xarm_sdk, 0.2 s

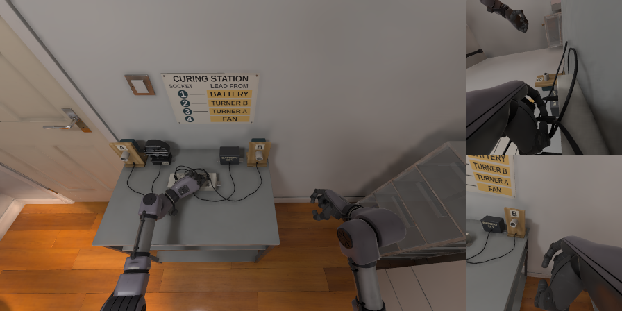R 456 -277 979, 3 41 -91, 96 -27 -9, 11, tips 15 28 108, 23 65 110, 5 43 74, -11 40 66, -27 37 60. L 648 165 871, 92 -15 -37, 0 92 -39, 0, tips 13 -35 108, 22 -55 109, 5 -45 62, -12 -43 56, -28 -40 51. Base. Head 0 54. Camera 233 0 1603, 58 0 -81, 0 -100 0
right.set_servo_cartesian([455.8, -277.1, 978.7, -174.4, -23.5, 72.1])
right.set_gripper_position(99)
right.move_thumb(15.4, 27.9, 108.1)
right.move_index(22.5, 64.7, 109.5)
right.move_middle(5.0, 43.4, 74.0)
right.move_ring(-11.3, 40.0, 66.2)
right.move_little(-27.0, 37.4, 59.7)
left.set_servo_cartesian([648.4, 165.0, 871.0, -133.6, 57.8, -138.2])
left.set_gripper_position(2)
left.move_thumb(12.9, -34.9, 108.2)
left.move_index(21.6, -55.1, 109.4)
left.move_middle(5.0, -45.0, 62.4)
left.move_ring(-11.8, -43.2, 55.6)
left.move_little(-27.7, -40.1, 50.6)
base.move(0.0, 0.0, 0.0)
head.move(0.1, 54.4)

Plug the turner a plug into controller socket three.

right.set_servo_cartesian([455.7, -277.1, 978.7, -174.3, -23.5, 72.1])
right.set_gripper_position(97)
right.move_thumb(15.5, 27.9, 108.0)
right.move_index(22.3, 64.8, 109.5)
right.move_middle(5.0, 43.4, 74.1)
right.move_ring(-11.6, 40.0, 66.3)
right.move_little(-27.3, 37.4, 59.8)
left.set_servo_cartesian([646.3, 165.7, 866.3, -133.2, 57.6, -137.8])
left.set_gripper_position(0)
left.move_thumb(16.5, -44.5, 104.0)
left.move_index(20.6, -46.1, 104.3)
left.move_middle(5.0, -44.8, 63.1)
left.move_ring(-11.6, -42.6, 55.8)
left.move_little(-27.3, -39.4, 51.3)
base.move(0.0, 0.2, 0.0)
head.move(0.0, 54.4)
